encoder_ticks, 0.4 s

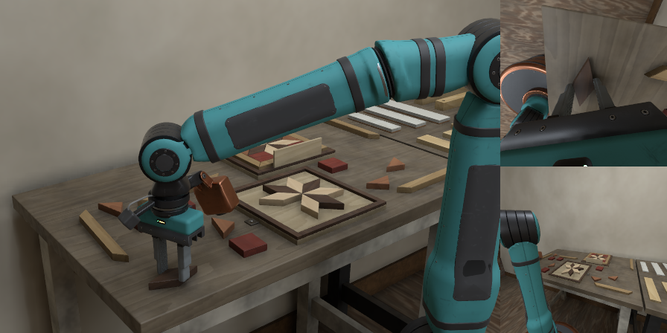R joints -61 -7 117 0 70 124, 310 442 24, 0 0 -100, 90 44 0, 37. Base. Camera -562 841 615, 78 -50 -38, -54 -84 0
1359,1972,3378,2049,2844,3462,37,0,0,2048

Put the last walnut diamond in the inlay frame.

1362,1964,3362,2049,2868,3459,27,0,0,2048
